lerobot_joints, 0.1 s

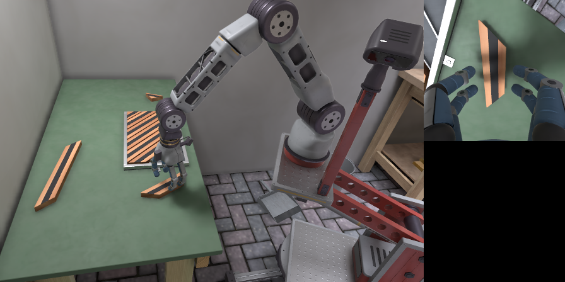R joints -37 36 105 0 38 -112, 735 328 51, 0 0 -100, -86 51 0, 61, tips 18 -38 146, 18 38 146, -18 38 146, -18 -38 146. Torso joints 374. Base. Camera 456 1019 767, 17 -79 -59, -95 -29 11
{"j1.pos": -36.9, "j2.pos": 36.3, "j3.pos": 105.3, "j4.pos": -0.4, "j5.pos": 38.3, "j6.pos": -112.4, "grip.pos": 48, "thumb_x.pos": 18.5, "thumb_y.pos": -38.4, "thumb_z.pos": 146.3, "index_x.pos": 18.4, "index_y.pos": 38.4, "index_z.pos": 146.3, "middle_x.pos": -18.4, "middle_y.pos": 38.4, "middle_z.pos": 146.2, "ring_x.pos": -18.4, "ring_y.pos": -38.2, "ring_z.pos": 146.2, "t1.pos": 374.0, "forward.pos": 0.0, "left.pos": 0.0, "turn_left.pos": 0.0}

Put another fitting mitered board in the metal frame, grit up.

{"j1.pos": -36.8, "j2.pos": 36.6, "j3.pos": 105.4, "j4.pos": -0.3, "j5.pos": 37.9, "j6.pos": -112.5, "grip.pos": 48, "thumb_x.pos": 18.5, "thumb_y.pos": -38.3, "thumb_z.pos": 146.3, "index_x.pos": 18.4, "index_y.pos": 38.4, "index_z.pos": 146.3, "middle_x.pos": -18.4, "middle_y.pos": 38.3, "middle_z.pos": 146.2, "ring_x.pos": -18.4, "ring_y.pos": -38.2, "ring_z.pos": 146.3, "t1.pos": 374.0, "forward.pos": 0.0, "left.pos": 0.0, "turn_left.pos": 0.0}
